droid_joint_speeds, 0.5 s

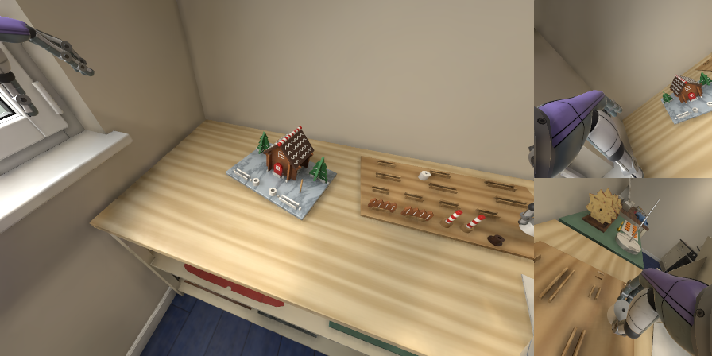R joints 95 100 -108 58 77 -70 114, 105 -787 63, 0 0 -100, -82 -57 0, 32, tips 15 23 124, 24 70 125, 6 70 125, -10 40 60. L joints 107 32 -39 70 82 -80 -21, 650 151 375, 17 -20 -97, -63 74 -26, 96, tips 15 12 123, 21 -106 124, 4 -106 125, -13 -107 122. Torso joints 427. Base. Camera 161 -34 511, 64 -30 -71, -43 -91 0

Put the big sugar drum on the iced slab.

[0.08, 0.08, 0.28, 0.84, -0.44, -0.33, 0.28, 0.82, 0.000, 0.000, 0.000, 0.000, 0.000, 0.000, 0.000, 0.000, 0.000, 0.000, 0.002, -0.003, 0.01, 0.00, 0.00, 0.00, 0.00, 0.00, 0.00, 0.00, 0.000, 0.000, 0.000, 0.000, 0.000, 0.000, 0.000, 0.000, 0.000, 0.000, 0.000, 0.000, -0.002, 0.000, 0.000, 0.000]
